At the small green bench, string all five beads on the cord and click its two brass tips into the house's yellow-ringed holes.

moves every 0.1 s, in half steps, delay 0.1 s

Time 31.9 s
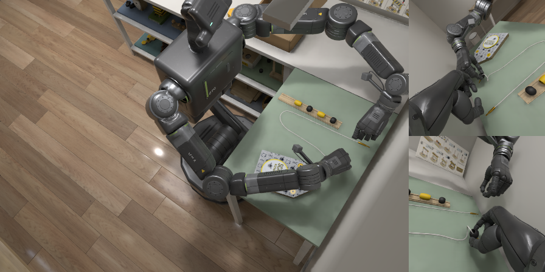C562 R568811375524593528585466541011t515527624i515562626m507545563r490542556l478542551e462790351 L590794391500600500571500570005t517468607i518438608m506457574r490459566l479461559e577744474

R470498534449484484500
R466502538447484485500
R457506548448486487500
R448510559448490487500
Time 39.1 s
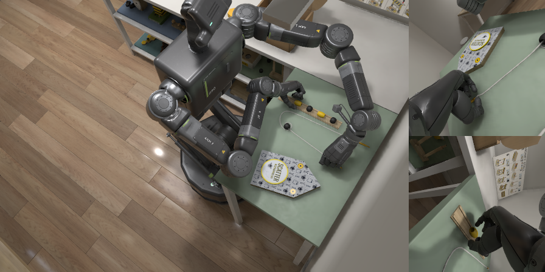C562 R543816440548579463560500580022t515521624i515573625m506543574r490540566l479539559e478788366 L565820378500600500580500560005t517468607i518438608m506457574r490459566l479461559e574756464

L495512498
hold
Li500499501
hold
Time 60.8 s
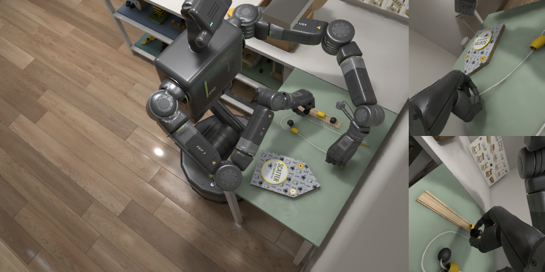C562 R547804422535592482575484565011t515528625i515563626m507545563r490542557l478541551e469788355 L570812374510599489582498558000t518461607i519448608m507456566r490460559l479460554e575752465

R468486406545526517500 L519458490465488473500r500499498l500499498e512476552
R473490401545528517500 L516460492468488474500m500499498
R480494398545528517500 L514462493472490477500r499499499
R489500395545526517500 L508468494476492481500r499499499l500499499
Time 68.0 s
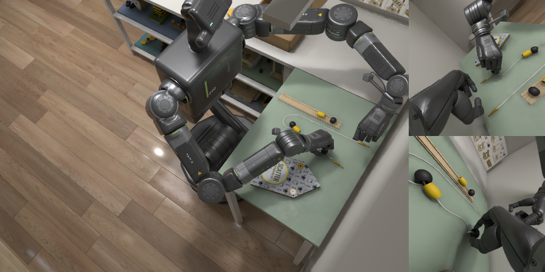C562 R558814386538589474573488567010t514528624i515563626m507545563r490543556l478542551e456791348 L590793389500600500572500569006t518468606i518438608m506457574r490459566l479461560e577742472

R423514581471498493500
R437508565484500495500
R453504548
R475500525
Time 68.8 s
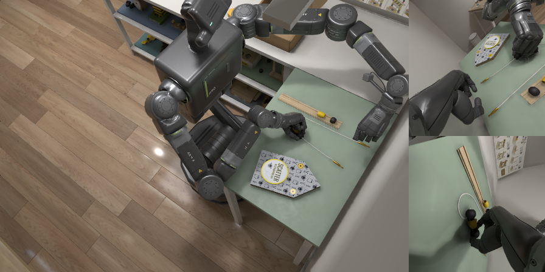C562 R541817404543579456572500570010t514528624i515563626m507545563r490543556l478542551e452800354 L590793389500600500572500569006t518468606i518438608m506457574r490459566l479461560e577742472

Rt501507499i501492498m500500501
Rt501502500i501499499m499500503r500498504l500500502
Rt501495500i500506499m499499508r501496505l501498503
Rt501493500i500509500r500498505l501497507
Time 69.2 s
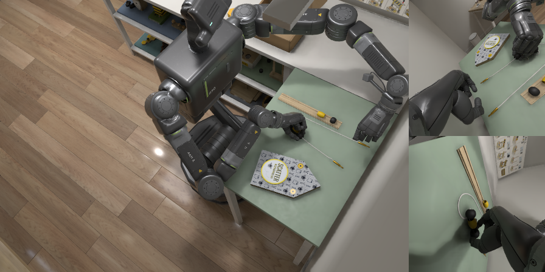C562 R541817404543579456572500570011t515528624i515564626m507545564r490543557l478542551e453800354 L590793389500600500572500569006t518468606i518438608m506457574r490459566l479461560e577742472

Rt500493500i499509500l501498506
Rt500496500i500504500m500500502r500500502
Rt500499500i500501500m500500502r500500502
Rm500500502r500500502l500500501
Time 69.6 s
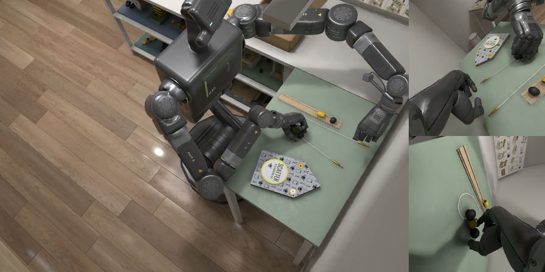C562 R541817404543579456572500570022t515521624i515573625m506544571r490540563l479539559e453800354 L590793389500600500572500569006t518468606i518438608m506457574r490459566l479461560e577742472

R497484499m500500502r500500502l500500501 L490502498
R497460499m500500502r500500502 L477512492
R503432505499498498500m500500502r500500502e536468490 L462526484
R511410512499496498500 L448538475
R533416532499492498500 L438548472500502500500
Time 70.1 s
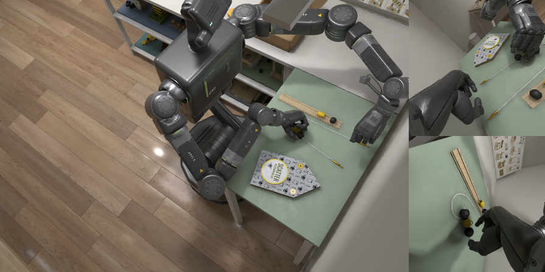C562 R541809405544578456571500570022t515521624i515573625m506544574r490540566l478539559e458794353 L586797387500600500572500569006t518468606i518438608m506457574r490459566l479461560e577745472

R562450562499488498500 L434554469
R584486582498484496500 L443554474e495520482
R590506588498484496500 L458548481
R574518572498486496500e559472543 L474532489
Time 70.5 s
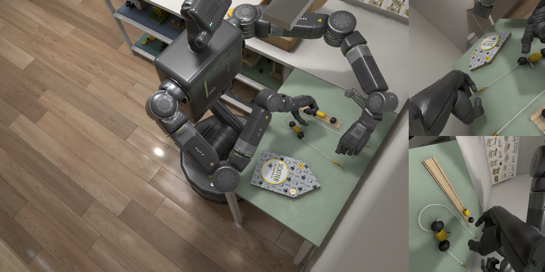C562 R552800414547578458566500575022t515521624i515573625m506544574r490540566l479539560e470790359 L576806382500600501573500569006t518468606i518438608m506457574r490459566l479461560e576748469

R546536548498490496500e536472517
R521538523e515480499
R506524508e503494496 L497496499499502498500
L497496499
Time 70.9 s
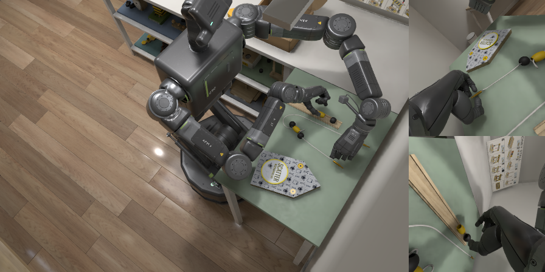C562 R563806425551576461561500579022t515521624i515573625m506544574r490540566l479539560e479786364 L573811380500600500573500569006t518468606i518438608m506457574r490459566l479461560e576750468

hold
hold
R496512500e499494494 L486514494500502500500
R494526501e499488489 L471532488501504502500
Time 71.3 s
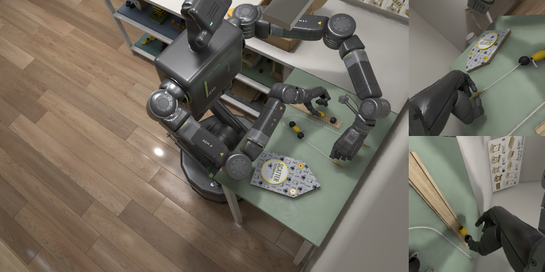C562 R563807425551576461561500579022t515521624i515573625m506544574r490540566l479539560e479785364 L573810380500600500573500568006t518468606i518438608m506457574r490459566l479461560e576750468

R496536500e495496491 L462546484501506502500
R497538499 L467548484500506500500
R497532499 L476544490500506500500
R496524502500498500500 L486534496
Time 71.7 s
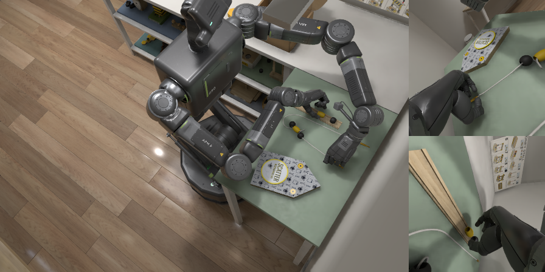C562 R563814425551576461561500579022t515521624i515573625m506544574r490540566l479539560e477786363 L567819378500600500576500565006t518468606i518438608m506457574r490459566l479461560e574755464

R496512502 L495518498
R497504499
hold
hold
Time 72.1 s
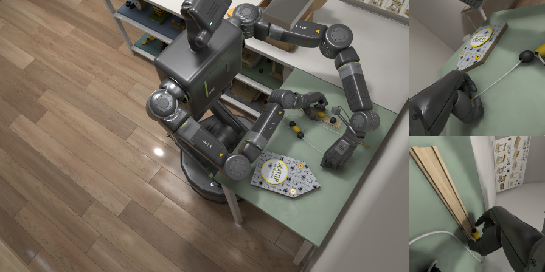C562 R563817426552576461560500580022t515521624i515573625m506544574r490540566l479539560e477787363 L566822377499600500576500564006t518468606i518438607m506457574r490459566l479461560e574757463

Li500500501
Rt500502500i500497500 Lt500497500i500502501
Rt500504500i500495500 Lt500495500i500504501
Rt500504500i500495500
Rt500504500i500495500 Li501504500
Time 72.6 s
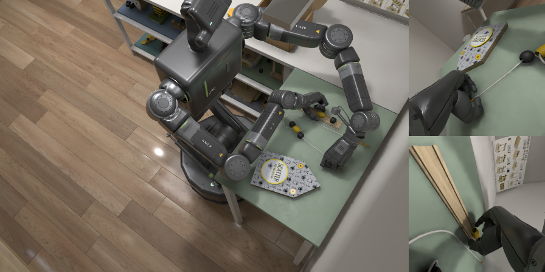C562 R563817425552576461560500580018t515524624i515570625m506544574r490540566l479539560e477787363 L566822377499600500576501564001t518465606i518440607m506457574r490459566l479461560e574757463

Rt500504500i500495500 Li501505500
Ri500495500 Lt500499500
Rt500504500i500495500 Lt500499500i500504501
Rt500499500i500499500 Lt500498501i500504501
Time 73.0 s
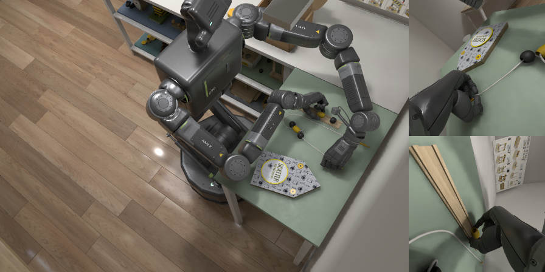C562 R563817425552576461560500580012t515527624i515566626m506544574r490540566l479539560e477787363 L566822377499600500576501564000t518463606i519445607m506457574r490459566l479461560e574757463

Rt500504499i500494498m500500499r500500499l500500499 Lt500498500
Rt500504499m500500497r500500497l500500498 Lt500496500i500504500
Rl501500497 Lt500495499i501504499
Rm500500497r500500497 Li501504499
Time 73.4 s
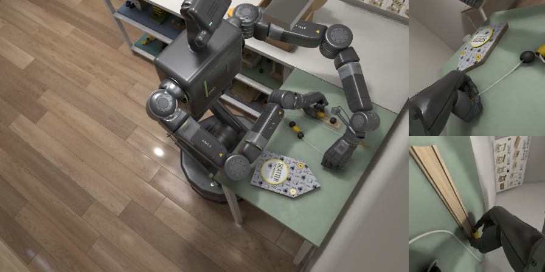C562 R563817425552576461560500580009t515529624i515562625m506544572r490540564l478539558e477787363 L566822377499600500576501565000t518461607i519447608m506457574r490459566l479461560e574757463

Rm500500497r500501498l501501498 Lt500495500i501504499
Rm500500497r500501498 Lt500499499i500502499
Rl500501499 L497504504t500496497i500504497m500500498r500500498l500500498
Lt500495497i500506497m500500497r500500497
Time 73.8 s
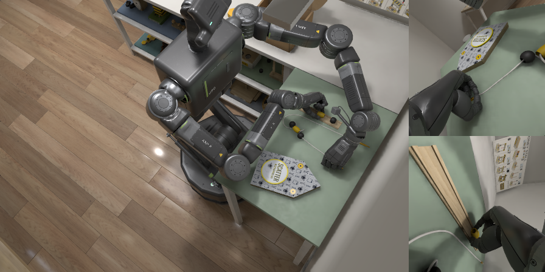C562 R563817425552576461560500580009t515529624i515562625m506544569r490541561l479540556e477787363 L566822377499600500576501565000t518460607i519447608m506457574r490459566l479461560e574757463

R497496499 L499502503m500500497l501500497
R495482496508504502500 L501492502499500498500i501505498m500500497r500500497l501500497
R494466489516510505500t501505499m500500499r500500499l500500499 L503482501m500500497r500500497
R491450478525516509500 L507466496495498496500m500500497l500500498
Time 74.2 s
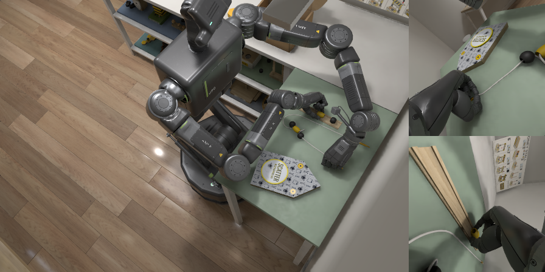C562 R563816425551577462561499579009t515529624i515562625m506544569r490541561l479540555e477787363 L566822377500600500576500564000t518460607i519448608m506456571r490459563l479461557e574756464

R481444465534520513500 L510456493492498493500m500500497r500500497l500500498
R474448446542524516500 L516450492486498487500m500500497l500500498e509470518
R466456432548528518500 L519450488481498481500m500500497r500499497l500499498e510468524
R463468422548528518500 L523454488476496476500m500500497l500499498e512472535
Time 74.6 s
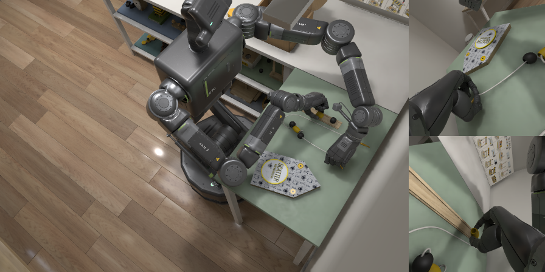C562 R560807419540588474571488570008t515529624i515562625m506544568r490541560l479540555e473786358 L568815376504600495576500565000t518460607i519448608m506456567r490460559l479461554e575753466

R460474417550530517500 L523456488470496473500r500499498l500499498e511478542
R462484411548528518500 L521456489467496472500m500499498
R466486407548528518500 L518456491469496471500r499499499l500499499
R476494399551528518500 L513458491473496474500m500499499r499499499
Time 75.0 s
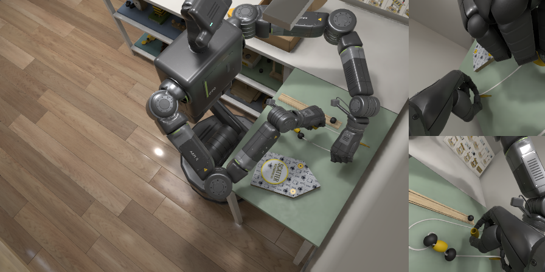C562 R552802405527596498584478549008t515529624i515562625m506544568r490541560l479540555e461789349 L574807373521595477574500567000t518460607i519448608m506456564r490459557l478459552e577748473

R486500392551530518500 L511464492473496476500
R501508386549528519500 L508468494478496480500r500499499
R516512381548528518500 L506472494480498483500
R535520377548528518500 L504478495485498488500
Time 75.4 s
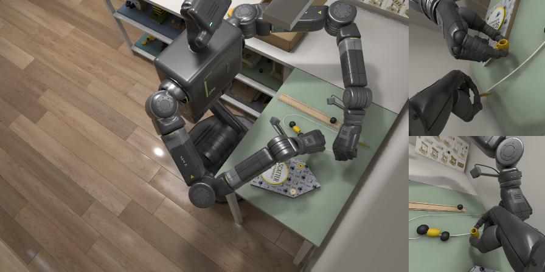C562 R549803383516594530595477521008t515529624i515562625m506544568r490541560l479540555e448790343 L577799370538584461572500569000t518460607i519448608m506455563r490457556l478458551e578744481

R547526380548530518500 L504484498488498490500
R561532402548528518500 Le500488504
R571536433548528518500
R578540477545528517500t500505499i501495499
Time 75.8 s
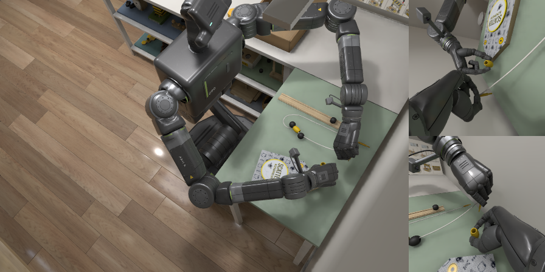C562 R558807364513584553599485500008t515529624i515562625m506544568r490541560l479540555e452789345 L578796369543579456571501570000t518460607i519448608m506455563r490457556l478458551e578743482

R578540511540526515500t500506499i501494499m500500499r500501499l500500499
R565532533531520511500m500500498r500501498
R547524536520514508500t501507498i501493498m500500497l500501498
R525510525t501508498i501492498r500501498
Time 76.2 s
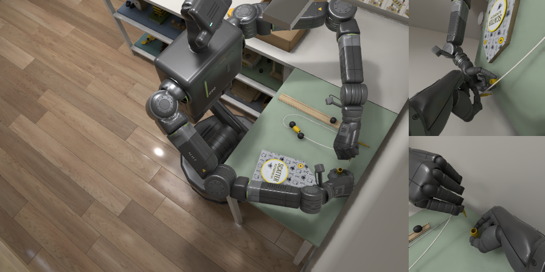C562 R572814363515568572598498481008t515530624i516562625m506544567r490542559l478540554e466788353 L578796369543579456571501570000t518460607i519448608m506455563r490457556l478458551e578742482

Rt500505499i500495499m500501498
R499498503t500503499i500497499m500500501
R496498500500500500500m500500502r500499501l501499501
Rm500499503r500499502l501499502
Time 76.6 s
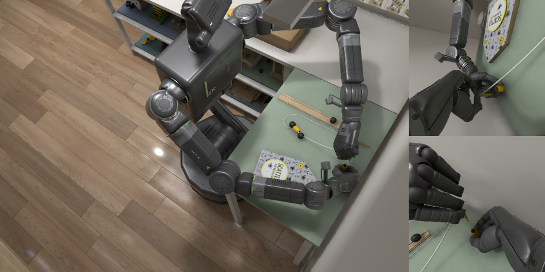C562 R576815367517565574598500478008t515530624i515562625m506545564r490542558l478541552e468789356 L578796370543579456571501570000t518460607i519448608m506455563r490457556l478458551e578742482

hold
hold
L491500496
L487504493
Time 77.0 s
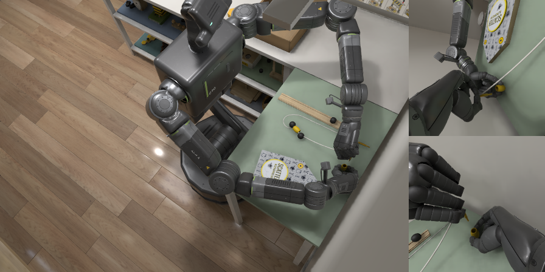C562 R576815367517565574598500478008t515530624i515562625m506543567r490541560l479540554e468789356 L578796370542579456571501570000t518460607i519448608m506455563r490457556l478458551e578743482

L484510491
L484516491
L487518493
L492520498
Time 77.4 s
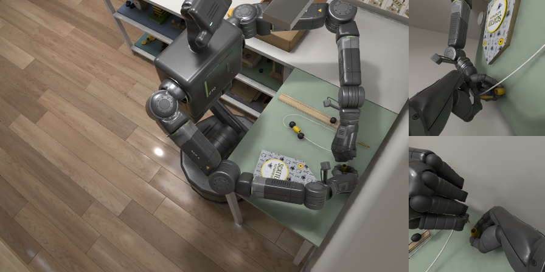C562 R575815367517565574598500478008t515530624i515562625m506543567r490541560l479540554e468789356 L576798368543579456571501570000t518460607i519448608m506455563r490457556l478458551e578743480

L497518499
L497520499
L497520499
L496524500
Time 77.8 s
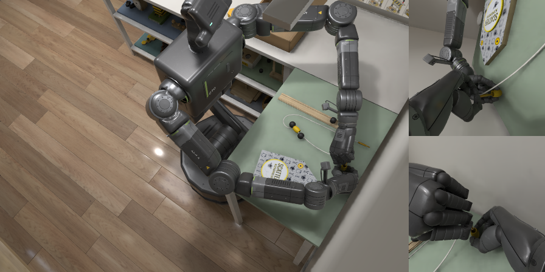C562 R575815367517565574598500478008t515530624i515562625m506543567r490541560l479540554e468789356 L576803367543579456571501570000t518460607i519448608m506455563r490457556l478458551e578746479

L498526501
L498526501
L498522501
L496516502
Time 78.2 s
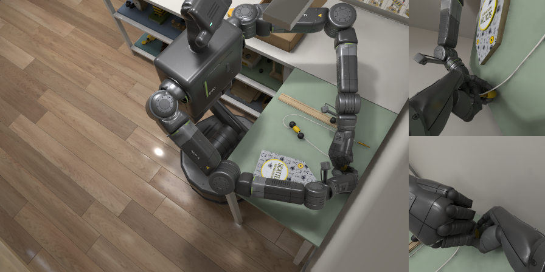C562 R575815367517565574598500478008t515530624i515562625m506543567r490541560l479540554e468789356 L576808367542579456571501570000t518460607i519448608m506455563r490457556l478458551e578748479

L498508501
hold
hold
hold
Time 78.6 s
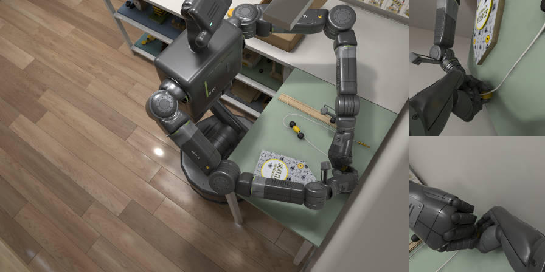C562 R575815367517565574598500478008t515530624i515562625m506543567r490541560l479540554e468789356 L576810367543579456571501570000t518460607i519448608m506455563r490457556l478458551e578749478

hold
Lt500497498i500503498m500500501r500500501l500500501
Lt500502499i500497499m500501505r500503503l501502503
Lt500507500i499492500m500501508r500502505l501503505
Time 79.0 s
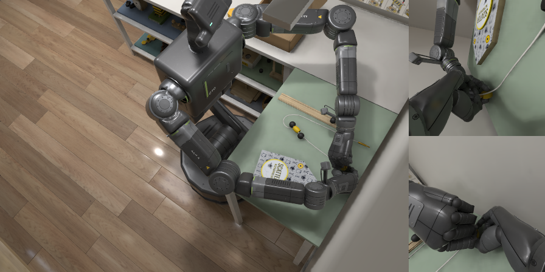C562 R575815367517565574598500478008t515530624i515562625m506543567r490541560l479540554e468789356 L576810367542579456571501570000t518460607i519448608m506455563r490457556l478458551e578749478

Lt500508500i499491500m500501509r500502508l500501504
Lt500507500i499493500l500500503
Lt500503500l500500502
Lm500500502r500500502
